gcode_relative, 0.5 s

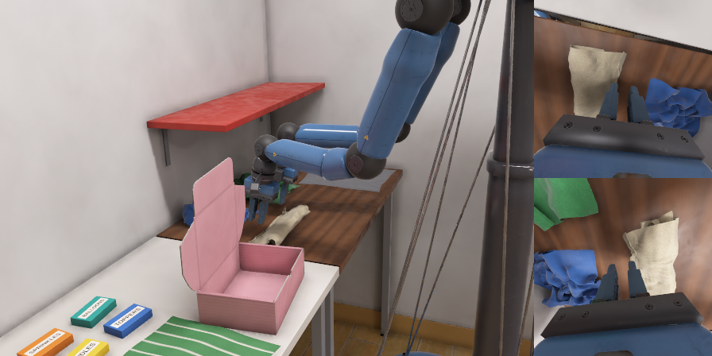R 565 -85 66, 21 0 -98, -98 -1 -21, 21. L 557 88 67, 20 0 -98, 98 0 20, 21. Base. Camera -91 1332 642, 42 -86 -31, -90 -42 -5

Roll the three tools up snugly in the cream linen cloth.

T1 G91 G1 X-14.2 Y0.0 Z10.9 A0.0 B-1.8 C0.0 S21.1
T2 G91 G1 X-14.9 Y-0.2 Z11.0 A0.0 B-2.2 C0.0 S20.8
